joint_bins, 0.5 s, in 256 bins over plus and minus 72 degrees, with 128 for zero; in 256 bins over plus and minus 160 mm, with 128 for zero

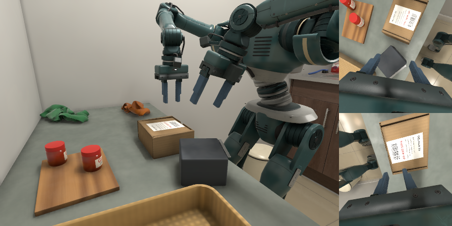R joints 114 18 -119 102 -71 66 -17, 424 -46 149, 1 0 -100, 100 3 1, 38. L joints 118 57 -118 128 -93 57 -10, 414 164 187, 30 -26 -92, -95 -19 -26, 80. Torso joints 384. Base. Camera 715 607 313, -38 -88 -29, -92 40 -1

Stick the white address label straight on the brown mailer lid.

142 163 123 147 128 137 112 185 128 128 128 128 128 128 128 185 129 128 128 128
